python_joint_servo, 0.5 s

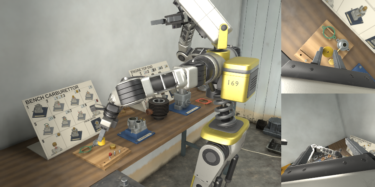R joints 83 10 -30 127 -112 72 44, 294 82 1421, 27 96 -7, 95 -27 -15, 110. L joints 86 76 -112 114 -127 61 81, 423 395 908, 35 20 -92, 50 -87 0, 33. Torso joints 477. Base. Camera -371 1106 1482, 58 -75 -33, -79 -61 -2
right.servo_j([1.449, 0.178, -0.525, 2.212, -1.955, 1.252, 0.768])
right.gripper.move(0.110)
left.servo_j([1.506, 1.335, -1.962, 1.982, -2.221, 1.057, 1.415])
left.gripper.move(0.033)
torso.move(0.477)
base.move(0.000, 0.000, 0.000)

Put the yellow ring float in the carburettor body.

right.servo_j([1.448, 0.179, -0.526, 2.214, -1.956, 1.251, 0.768])
left.servo_j([1.631, 1.218, -1.906, 2.158, -2.083, 1.178, 1.229])
left.gripper.move(0.031)
